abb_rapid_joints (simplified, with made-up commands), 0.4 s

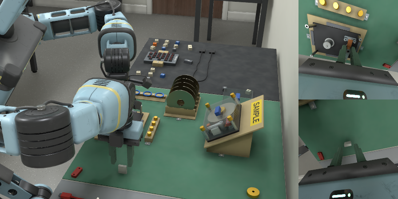R joints 142 39 -112 116 -81 75 -2, 458 -160 49, 0 0 -100, 97 -25 0, 36. L joints 129 19 -95 107 -86 86 74, 446 29 52, 1 1 -100, -23 -97 -1, 15. Torso joints 320. Base. Camera 525 -1041 765, 1 86 -51, 100 -1 0
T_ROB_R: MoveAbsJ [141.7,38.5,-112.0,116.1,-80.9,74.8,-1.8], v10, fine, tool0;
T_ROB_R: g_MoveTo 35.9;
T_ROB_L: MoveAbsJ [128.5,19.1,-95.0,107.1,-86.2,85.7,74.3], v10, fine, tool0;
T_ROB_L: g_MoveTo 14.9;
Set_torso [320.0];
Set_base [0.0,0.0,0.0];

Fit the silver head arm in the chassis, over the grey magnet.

T_ROB_L: MoveAbsJ [127.7,19.0,-95.6,107.1,-87.2,85.0,74.4], v30, fine, tool0;
T_ROB_L: g_MoveTo 0.0;
